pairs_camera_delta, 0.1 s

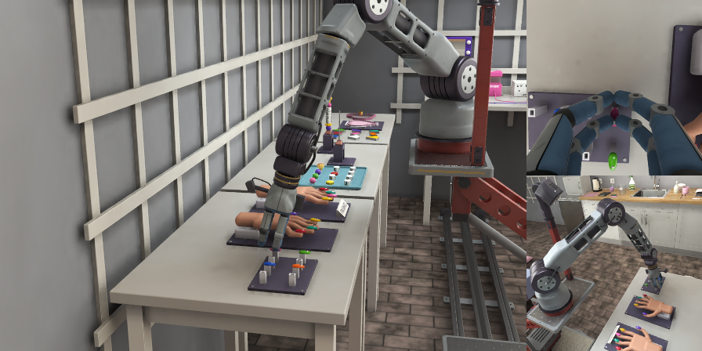R 16 160 1538, -24 93 29, 17 -25 95, 0, tips 18 -8 145, 18 7 145, -18 9 145, -18 -9 145. Camera 606, -2 -97 -26

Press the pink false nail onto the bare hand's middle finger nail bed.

position x=+0 y=+0 z=+0 rotation rx=+0.0 ry=+0.0 rz=+0.1 grip=+9 thumb thumb_x=+0 thumb_y=-7 thumb_z=+1 index index_x=+0 index_y=+7 index_z=+1 middle middle_x=+0 middle_y=+6 middle_z=+1 ring ring_x=+0 ring_y=-5 ring_z=+1
